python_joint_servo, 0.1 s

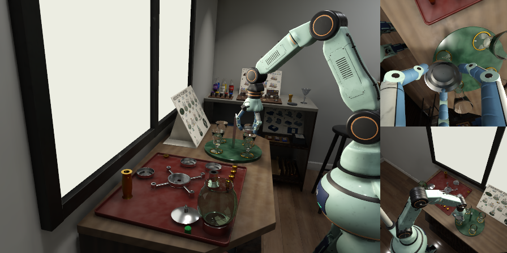R joints 31 22 108 4 46 19, 400 -236 162, 0 1 -100, 61 -80 0, 66, tips 0 -42 146, 36 20 146, -35 20 146. Torso joints 315. Base. Camera 352 1048 562, 25 -92 -31, -96 -27 4
arm.servo_j([0.537, 0.376, 1.886, 0.067, 0.811, 0.338])
arm.gripper.move(0.066)
arm.move_thumb(0.000, -0.042, 0.146)
arm.move_index(0.036, 0.020, 0.146)
arm.move_middle(-0.035, 0.020, 0.146)
torso.move(0.315)
base.move(0.000, 0.000, 0.000)

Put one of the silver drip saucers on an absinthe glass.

arm.servo_j([0.536, 0.379, 1.889, 0.062, 0.803, 0.343])
arm.gripper.move(0.051)
arm.move_thumb(0.000, -0.029, 0.144)
arm.move_index(0.019, 0.011, 0.142)
arm.move_middle(-0.019, 0.011, 0.142)
